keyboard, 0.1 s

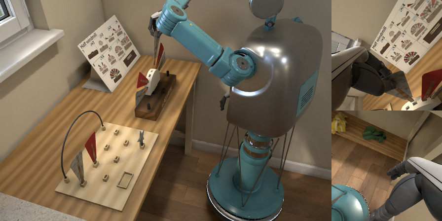R 362 1043 1229, 13 91 -38, -85 30 44, 96, tips 15 -12 123, 21 106 124, 4 106 125. L -54 602 1278, -16 96 -24, 96 9 -27, 0, tips 15 -40 124, 22 -50 125, 5 -53 125. Base. Camera 1736, -1 65 76, 100 2 0

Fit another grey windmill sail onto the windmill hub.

L> f1 s1 q1
